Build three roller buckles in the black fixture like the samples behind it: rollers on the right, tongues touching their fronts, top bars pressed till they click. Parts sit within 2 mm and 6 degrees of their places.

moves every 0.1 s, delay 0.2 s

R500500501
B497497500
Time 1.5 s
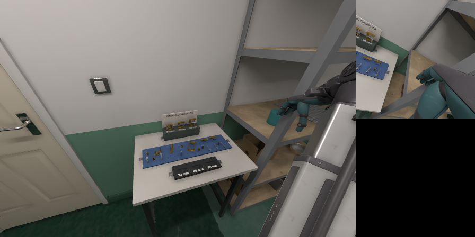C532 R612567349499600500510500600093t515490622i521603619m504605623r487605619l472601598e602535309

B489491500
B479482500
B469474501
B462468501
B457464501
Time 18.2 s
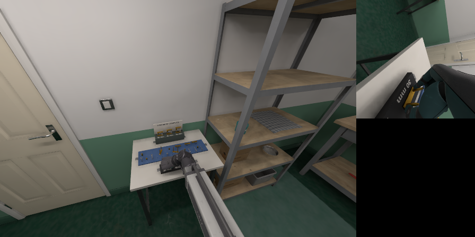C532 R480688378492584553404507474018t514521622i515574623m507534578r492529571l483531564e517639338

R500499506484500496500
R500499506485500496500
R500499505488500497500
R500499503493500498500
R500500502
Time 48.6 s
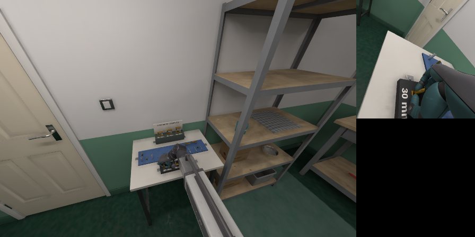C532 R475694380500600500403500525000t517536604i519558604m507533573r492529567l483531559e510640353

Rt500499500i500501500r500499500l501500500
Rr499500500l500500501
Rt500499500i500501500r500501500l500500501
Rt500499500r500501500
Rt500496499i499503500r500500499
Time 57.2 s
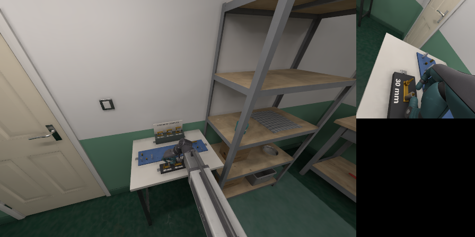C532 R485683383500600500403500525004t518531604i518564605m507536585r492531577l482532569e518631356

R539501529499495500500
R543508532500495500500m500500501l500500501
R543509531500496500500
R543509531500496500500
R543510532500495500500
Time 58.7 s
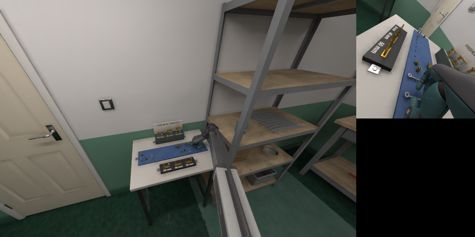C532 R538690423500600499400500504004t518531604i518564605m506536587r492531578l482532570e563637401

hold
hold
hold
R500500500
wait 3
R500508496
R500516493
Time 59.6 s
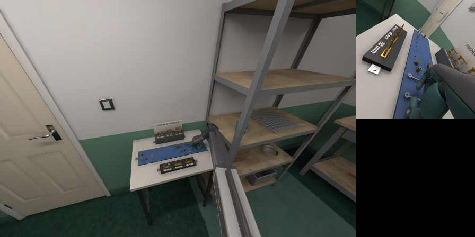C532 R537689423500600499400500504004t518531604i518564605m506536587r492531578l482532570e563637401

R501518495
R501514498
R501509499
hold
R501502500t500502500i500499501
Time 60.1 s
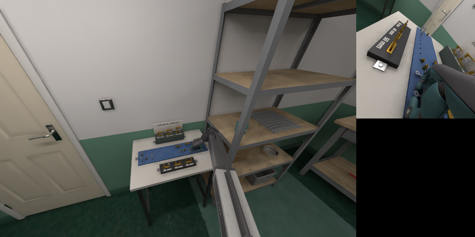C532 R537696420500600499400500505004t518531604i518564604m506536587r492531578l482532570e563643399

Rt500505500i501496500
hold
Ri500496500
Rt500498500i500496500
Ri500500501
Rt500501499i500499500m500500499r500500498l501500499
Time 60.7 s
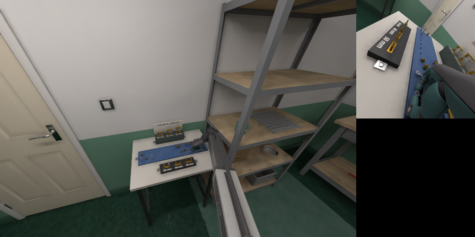C532 R537697420500600499400500505000t518535604i519560604m506536587r492531578l482532570e563643399

Rt500505498i500497499m500498496r500499496l501499496
Rt500504498i500497498l502499496
Rt501505498i501495498m500498496r500499496l502499496
Rm500498496r500499496l501499496
Rm500498496r500499496l501499496
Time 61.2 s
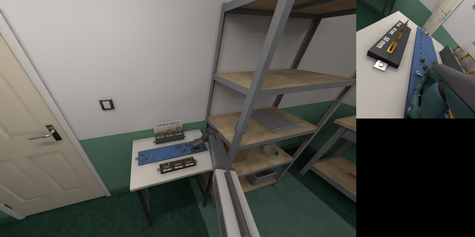C532 R537697420500600499400500505000t518536603i519558603m507534583r492530575l483531566e563643399

Rt500504498m500499496r500499496l501499496
R501500500m500499496r500499496l501500497
R500496500m500499496r500499496l500500497
R500489500t500503498m500499496r500499496
R500481500m500499496r500499496l500501498
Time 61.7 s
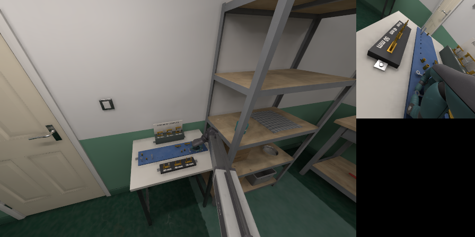C532 R537696420500600499400500505000t518536604i519558604m507532577r492529570l484530560e563643399

R499474499500502500500
R491470494500509500500m500500497r500500497l500501499
R482470488500516500500
R474481483500523500500
R470492480500527500500m500501498r499501498
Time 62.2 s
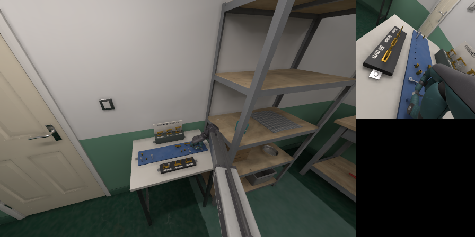C532 R536686419500600499400500510000t518536604i519558604m507531572r492528566l483531557e561634396

R468498478501529501500
R467499478501529501500
R467500477501529500500
R468500478501529500500
R468499478501529500500
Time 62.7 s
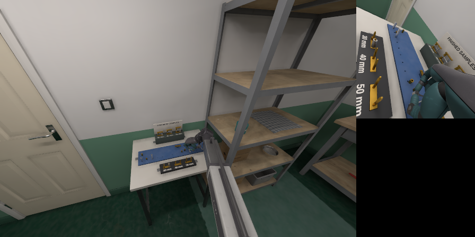C532 R518681408500600499420501559000t518536604i519558604m507532570r492528564l483531557e541629367

R467499478500529501500
R466499478500529501500
R467500478501529500500
R467500478501529500500
R467499478500529501500
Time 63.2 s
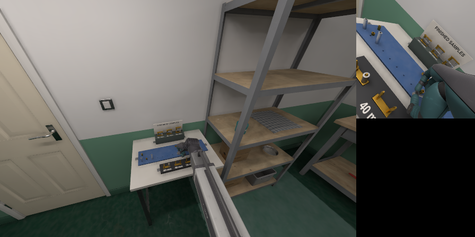C532 R501681396500600499461501592000t518536604i519558604m507532570r492528564l483531557e518629346

R468499479500529501500
R468500479500529500500
R468500479500529500500
R470501480500527500500
R479506486499520500500
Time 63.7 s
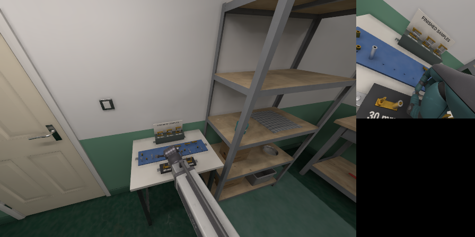C532 R485681385500600500508500600000t518536604i519558604m507532570r492528564l483531557e498629335

R487512492499512500500
R495510497499505501500
hold
R501500501499500500500
R501500501
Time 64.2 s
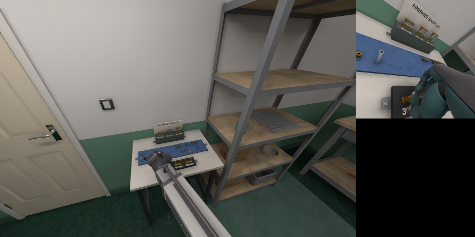C532 R475684378500600500538500592000t518536604i519558604m507532570r492528564l483531557e483632331

hold
R502502501
R502504502
R501506502
R501507501
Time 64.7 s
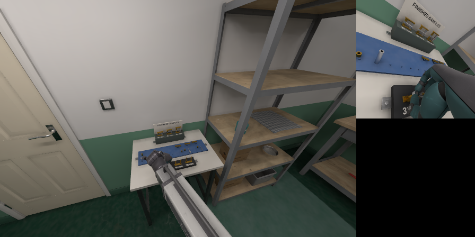C532 R475685379500600500538500593000t518536604i519558604m507532570r492528564l483531557e483632331

R501509500500498500500
R501510501500495500500
R500509501500489500500
R501506501500484500500
R501504501500485501500
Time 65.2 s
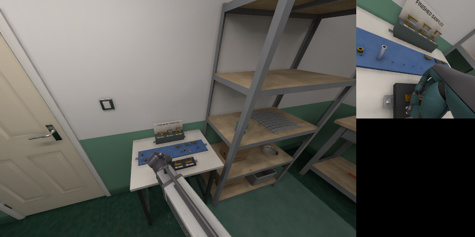C532 R475689379501600500533500594000t518536604i519558604m507532570r492528564l483531557e484636331

R501504501500488501500
R501502501500493500500
hold
hold
Rt500501499i501496498m500500501l501500501
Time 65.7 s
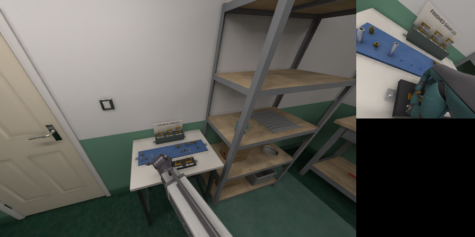C532 R475691379500600500513500599000t518536604i519558604m507532570r492528564l483531557e489637330

Ri501497499m500500502r500501500l501500502
Rt500500499i500499500m500500501r500501500l500500501
Rt500499500i499500500m500500499r500500499l500500499
Ri500501500r500499499l500500499
Rt500499500
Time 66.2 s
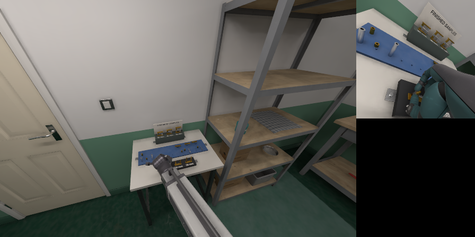C532 R475691379500600500513500599000t518536604i519559605m507532571r492529565l483531557e489637330

Rt500499500i500501500
Rt500497500i499503500
Rt500496500i499504500
Rt500498500m500501505r500500503l500500502
Rm500502509r500501506l500500508
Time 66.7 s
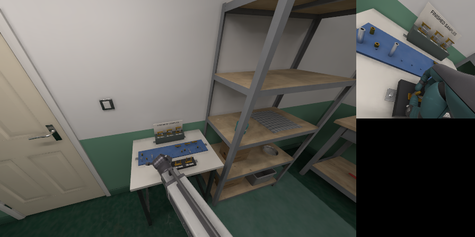C532 R475691379500600500513500599000t518532604i518563605m507532570r492528564l483531556e489637330

R501498500m500502509l500500510
R501489501m500501504r499502508l500501509
R504479504500497500500m500501506l500501506
R513478515500489500500m499502507r499502504l500501505
R522482526500481500500m499501506r500501503l500501502
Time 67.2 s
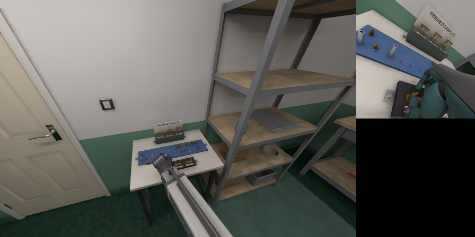C532 R476686379500600500511500599003t518532604i518564605m507534580r491530575l482531567e489634331

R528493534500475500500m500501503l500501502
R531501537500472500500m500501502
R533506538500471500500
R533506538500471500500
R533506539500471500500
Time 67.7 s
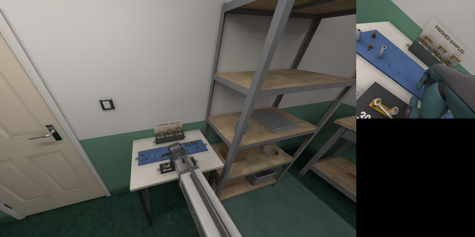C532 R489683396501600499467501594003t518532604i518564605m506536586r491531578l482532570e509631348

R533506538500471500500
R532506538500472501500
R530506535500474501500
R523509526500480500500
R514511515500488500500
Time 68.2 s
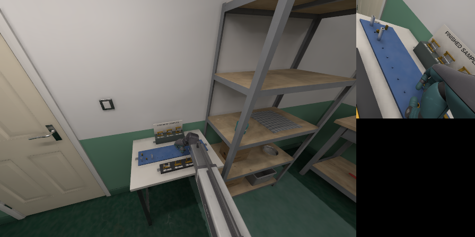C532 R505686415500600499425500566004t518532604i518564605m506536586r491531578l482532570e531634376

R507508507500494500500
hold
hold
hold
R498508497
R496515494
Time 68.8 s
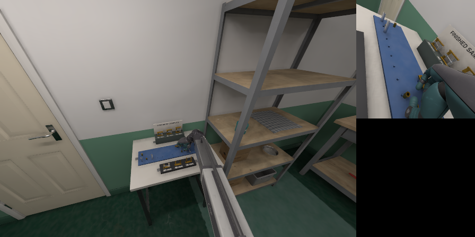C532 R509689419500600500418500557004t518532604i518564605m506536586r491531578l482532570e535636382

R497517495
R500514498
R501509500
hold
hold
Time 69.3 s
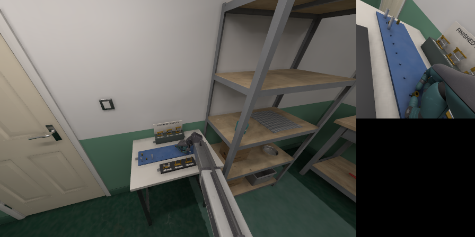C532 R507696418500600500418500557004t518532604i518564605m506536586r491531578l482532570e534642381

Rt499502500i500499500
Rt499505500i500496500
hold
Rt500503500i500495499
Ri501495499
Rt500498499i500499499r500500499
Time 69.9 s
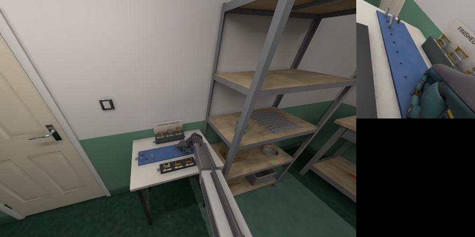C532 R507696418500600500418500557000t517536604i518561605m506536586r491531578l482532570e534642381

Rt501501498i501498499m500499496r500499496l501499498
Ri500499499m500498496l501499496
Rt501504499i501497499m500498496r500499496l502499496
Rt500503499m500498496r500499496l501499496
Rm500498496r500499496l501500497
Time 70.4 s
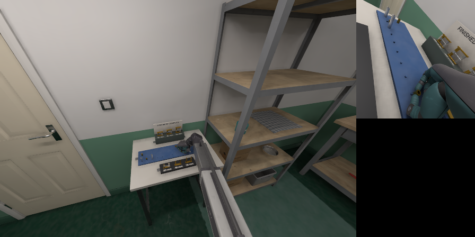C532 R507696418500600500418500557000t518536603i519559604m506534583r492530575l482531566e534643381

R501498500i500497498m500499496r500499496l501500497
R501488500i500496498m500500497r500499496
R500478497500499500500
R495472485500495500500m500500498r500500497
R490472472500491500500
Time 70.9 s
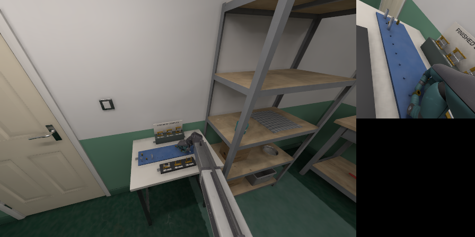C532 R507692417500600500417500556000t518536604i519559604m506533577r492529570l483531562e534638380

R485479460500488500500
R482488454499486500500
R481492451499484500500
R483494454499485500500
R487498464499489501500
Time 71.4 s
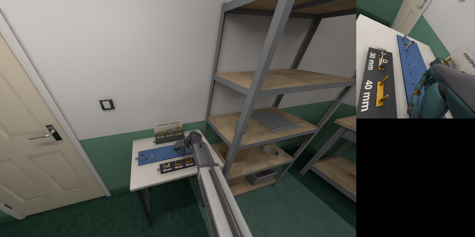C532 R499682397501600500407500537000t518536604i519558604m506533576r492529569l483531561e529630365

R491501475499492501500
R496502488
Rt500502499i500498499
Rm500500501r500501499l500500502
Rr500501500
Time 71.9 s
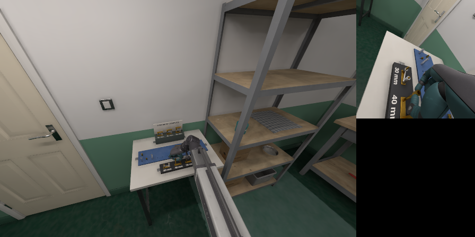C532 R495681385500600500403500525000t518536604i519559604m506533576r492529569l483531561e527630357

Rm500500502
R501501500
R501503500
R501504500
R501506501
R501509501
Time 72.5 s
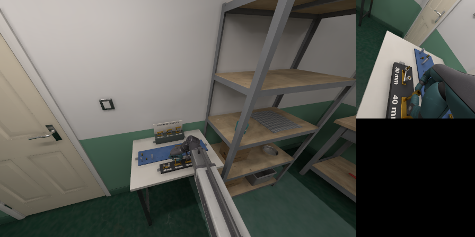C532 R495683385500600500403500525000t517536604i519559604m507533578r492530570l483531563e527631357

R501512501
R501516500
R501519500
R501518500
R501514500
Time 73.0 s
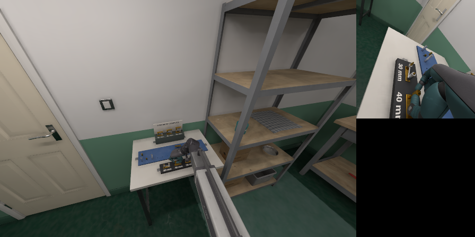C532 R495690385500600500403500525000t517536604i519559604m506533578r492530570l483531563e527637358

R501508500
hold
hold
hold
Rt500501499i500499499
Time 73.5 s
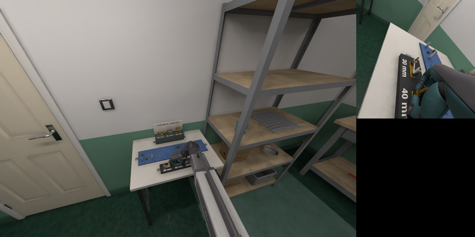C532 R495694385500600500403500525000t517536604i519559604m506533578r492530570l483531563e527640357

Rt500500499i500500499r500500501
Rt500499500i500501500r500500501
Rr500500499
Rt500498500i500501500r500500499
Rt500498500i500501500
